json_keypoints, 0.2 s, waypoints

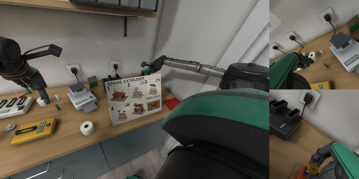R 474 -535 105, 1 11 -99, 94 -34 -2, 16, tips 15 31 124, 24 63 125, 6 61 124, -10 42 59, -21 41 53. L 543 -2 225, 0 0 -100, -100 0 0, 96, tips 15 12 123, 21 -106 124, 4 -106 125, -13 -107 122, -28 -104 102. Base. Head -44 33. Camera 108 -62 476, 55 -58 -61, -69 -73 7
{"right": {"points": [472.9, -547.3, 224.4, 457.4, -528.6, 105.5, 491.4, -540.7, 104.7], "thumb": [14.7, 31.1, 123.7], "index": [23.6, 63.1, 125.4], "middle": [6.3, 61.4, 124.4], "ring": [-10.2, 41.5, 59.0], "little": [-21.4, 40.5, 53.5]}, "left": {"points": [543.0, -2.2, 344.6, 485.0, -2.4, 224.6, 601.0, -2.3, 224.6], "thumb": [15.0, 12.0, 123.1], "index": [21.1, -105.7, 124.2], "middle": [4.0, -106.2, 125.3], "ring": [-12.6, -106.9, 121.5], "little": [-28.1, -104.4, 102.2]}, "base": [0.0, 0.0, 0.000], "head": [-0.760, 0.582]}

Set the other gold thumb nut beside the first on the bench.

{"right": {"points": [475.3, -576.5, 239.1, 465.9, -559.6, 120.2, 486.2, -566.8, 119.5], "thumb": [16.0, 35.1, 122.9], "index": [22.8, 60.4, 124.7], "middle": [6.3, 61.8, 124.2], "ring": [-10.4, 41.4, 58.6], "little": [-20.5, 40.3, 53.6]}, "left": {"points": [543.1, -2.0, 345.5, 485.0, -2.0, 225.6, 601.0, -2.0, 225.4]}, "base": [-0.2, 0.3, 0.000]}
